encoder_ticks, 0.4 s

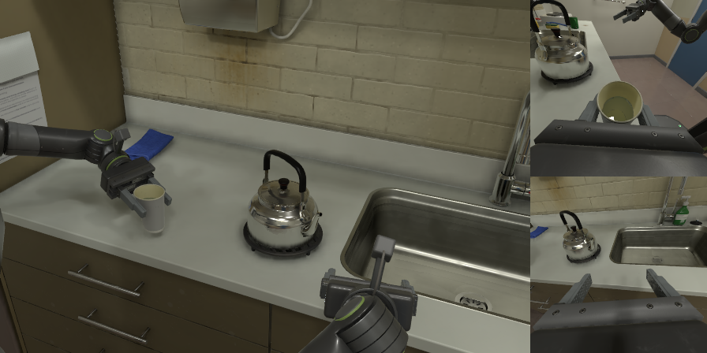R joints 26 1 93 49 -70 136, 627 -40 158, 52 75 -41, 82 -57 0, 100. L joints -17 60 88 135 -65 80, 383 414 86, 42 -83 -37, -89 -45 0, 58. Torso joints 832. Camera 255 -524 661, 34 81 -48, 93 -37 2
2339,2059,3111,2609,1254,3591,100,1856,2729,3045,3579,1305,2957,58,832

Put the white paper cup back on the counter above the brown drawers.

2339,2059,3111,2609,1254,3591,100,1876,2699,2970,3559,1236,2912,98,832
